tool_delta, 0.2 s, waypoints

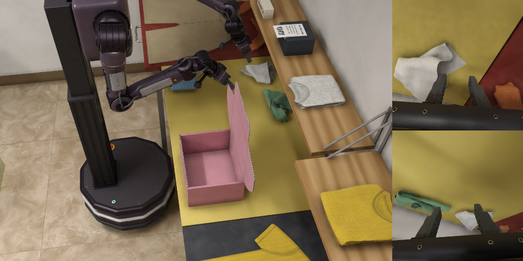R 122 1268 1385, 50 83 26, -65 15 75, 57. L 238 1336 1648, 37 92 7, -30 4 95, 38. Base. Camera 1397, -1 75 66, 100 1 0

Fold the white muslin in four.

R503500498499499499497 L500500502500500500500 B500500500
